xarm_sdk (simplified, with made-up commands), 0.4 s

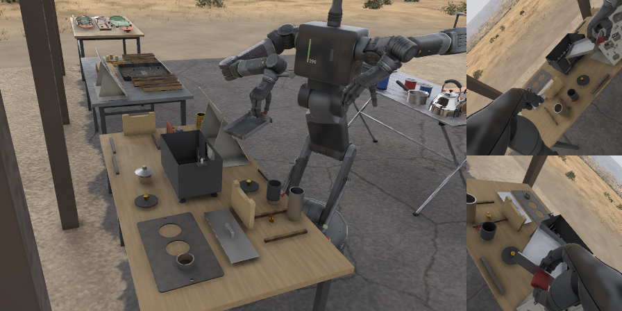R 415 -81 282, -4 4 -100, 99 -12 -4, 26, tips 16 27 124, 24 69 125, 7 68 125, -10 43 56, -22 42 51. L 455 340 444, 0 0 -100, -70 71 0, 96, tips 15 12 123, 21 -106 124, 4 -106 125, -13 -107 122, -28 -104 102. Base. Camera 1768 763 883, -72 -53 -45, -61 79 4
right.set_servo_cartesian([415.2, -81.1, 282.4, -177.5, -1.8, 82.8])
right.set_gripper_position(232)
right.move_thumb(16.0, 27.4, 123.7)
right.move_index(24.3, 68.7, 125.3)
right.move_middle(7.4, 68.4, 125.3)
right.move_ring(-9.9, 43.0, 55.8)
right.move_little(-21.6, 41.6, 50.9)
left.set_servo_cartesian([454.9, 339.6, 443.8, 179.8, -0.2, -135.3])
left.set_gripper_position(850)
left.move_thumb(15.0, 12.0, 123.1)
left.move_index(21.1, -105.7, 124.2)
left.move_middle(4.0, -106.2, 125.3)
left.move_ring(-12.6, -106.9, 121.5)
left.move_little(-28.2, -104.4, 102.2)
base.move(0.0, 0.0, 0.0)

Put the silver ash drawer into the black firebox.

right.set_servo_cartesian([429.0, -67.8, 185.7, -176.6, -0.9, 69.9])
right.set_gripper_position(101)
right.move_thumb(18.2, 56.2, 112.7)
right.move_index(21.8, 51.7, 120.0)
right.move_middle(5.8, 50.0, 116.2)
right.move_ring(-10.2, 42.5, 56.0)
right.move_little(-21.0, 40.7, 51.7)
left.set_servo_cartesian([454.5, 339.0, 444.1, 179.8, -0.1, -135.3])
base.move(0.1, -0.1, 0.0)
